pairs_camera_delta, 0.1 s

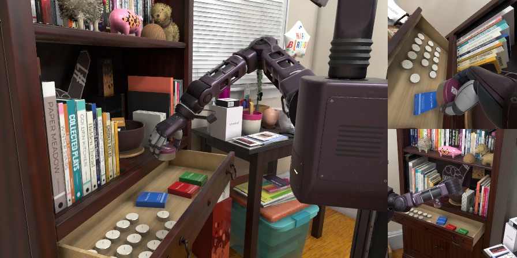R -82 69 868, -19 88 43, -76 14 -64, 51, tips 13 9 105, 18 73 106, 3 72 105, -11 68 103, -23 68 91. Camera 1062, 2 -97 -24

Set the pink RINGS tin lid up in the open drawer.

position x=+40 y=+19 z=+1 rotation rx=+0.2 ry=-7.7 rz=-2.5 grip=-15 thumb thumb_x=+0 thumb_y=+17 thumb_z=-2 index index_x=+0 index_y=-10 index_z=+0 middle middle_x=+0 middle_y=-8 middle_z=-1 ring ring_x=+0 ring_y=-3 ring_z=+0
